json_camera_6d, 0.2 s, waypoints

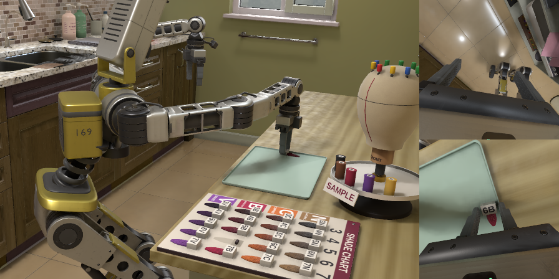R 253 27 1725, -5 95 31, 44 -26 86, 39. L -60 -233 1978, -5 95 31, 35 31 -89, 110. Base. Camera 568, 5 -95 -31
{"right": {"position": [0.253, 0.027, 1.725], "rotation": [-0.894, -0.186, 0.407, 0.444, -0.257, 0.858], "gripper": 0.039}, "left": {"position": [-0.060, -0.233, 1.978], "rotation": [0.936, -0.062, 0.346, 0.348, 0.305, -0.886], "gripper": 0.110}, "base": [0.000, 0.000, 0.000]}

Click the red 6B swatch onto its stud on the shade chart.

{"right": {"position": [0.254, 0.029, 1.726], "rotation": [-0.894, -0.186, 0.408, 0.445, -0.257, 0.858], "gripper": 0.000}, "left": {"position": [-0.060, -0.233, 1.978], "rotation": [0.936, -0.062, 0.346, 0.348, 0.305, -0.886], "gripper": 0.110}, "base": [0.000, 0.000, 0.000]}
